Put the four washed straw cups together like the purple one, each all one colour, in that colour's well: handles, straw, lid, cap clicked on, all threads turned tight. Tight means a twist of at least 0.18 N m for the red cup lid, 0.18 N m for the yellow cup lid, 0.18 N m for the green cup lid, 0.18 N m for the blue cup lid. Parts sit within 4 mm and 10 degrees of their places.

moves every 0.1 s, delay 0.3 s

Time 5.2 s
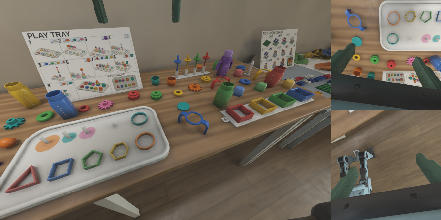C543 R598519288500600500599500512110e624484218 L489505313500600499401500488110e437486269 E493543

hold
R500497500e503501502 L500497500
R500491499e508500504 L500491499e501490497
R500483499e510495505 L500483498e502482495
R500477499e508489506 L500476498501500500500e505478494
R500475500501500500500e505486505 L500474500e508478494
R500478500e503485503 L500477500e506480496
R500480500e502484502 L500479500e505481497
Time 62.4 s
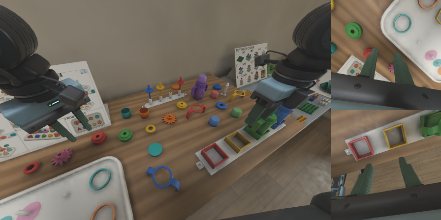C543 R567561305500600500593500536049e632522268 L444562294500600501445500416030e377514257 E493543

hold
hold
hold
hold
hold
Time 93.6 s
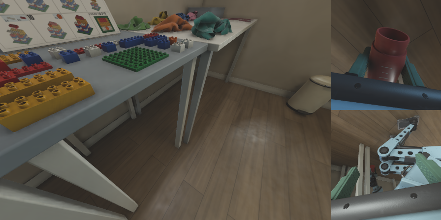C543 R599559234452587486528500404108e623506165 L390679243500600500495500600053e359563201 E493543

L500500500 B451516574
B449516575
B448517578
B448517578
B449516576
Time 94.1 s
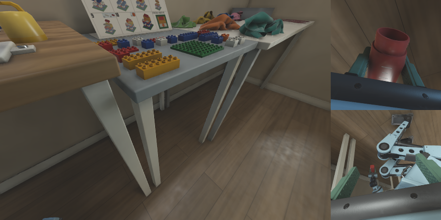C543 R599559234452587486528500404108e623506166 L390679243500600500495500600053e359563199 E493543

B451516573
B455515567
B459514561
B464512554
B469510546
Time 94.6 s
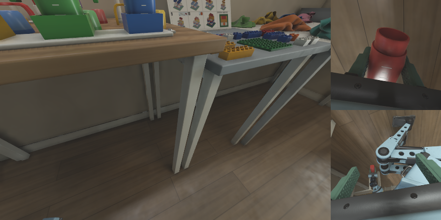C543 R599559234452587486528500404108e623506166 L390679243500600500495500600053e359563201 E493543

B476508536
B484506525
B491504514
hold
hold
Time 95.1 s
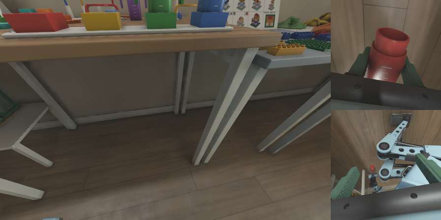C543 R599559234452587486528500404108e623506165 L391679243500600500495500600053e360563205 E493543

hold
hold
hold
hold
R500498500 L500497500
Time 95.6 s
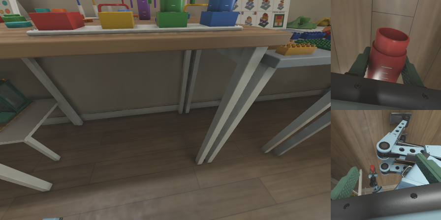C543 R599559234452587486528500404108e623506165 L390679243500600500495500600053e361563207 E493543

R500494500e500495500 L500494500e500497494
R500490499e500490500 L500490500e501495492
R500487499e500485499 L500487499e501492492
R500484500e500481500 L500484500e501488493
R500481500e500477500 L499480500e501485492
R500477500e499473499 L499476501e501482491
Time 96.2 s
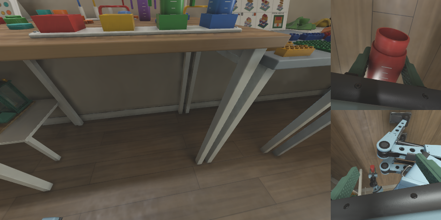C543 R599558234452587486528500404108e623505165 L391678244500600500495500600053e361563204 E493543

R500475499e498471499 L500475501e501481492
R500477499e500472499 L500477501501500500500e501481493
R500479500501500500500e502474499 L500478500e502482494
R500479500e503474499 L500479501e502482494
R500478500e503473500 L500478500e502482494
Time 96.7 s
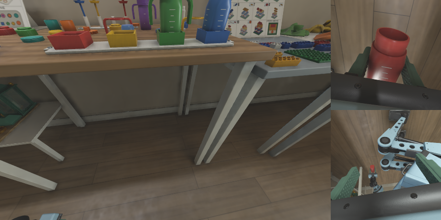C543 R599556237452587486528500404108e623500168 L390675247500600500495500600053e361563203 E493543

R500480500e504474501 L500479501e503483495
R500480500e505475501 L501480500e503483495
R500479500e505475500 L501479501e503482495
R500478500e504474500 L499478500e503481495
R500480500e505475501 L499479500e503482495
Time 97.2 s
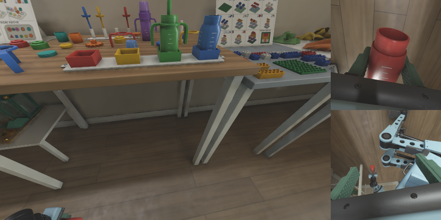C543 R598557241452587487528501404108e624499173 L389677252500600501495499600053e361567205 E493543

R500480500e505476501 L500479500e503482495
R500480500e504476500 L501480500e503483495
R500480500e504477500 L500480500e503483496
R500481500e505478501 L500481500e503483496
R500480500e504477501 L500479501e503483496
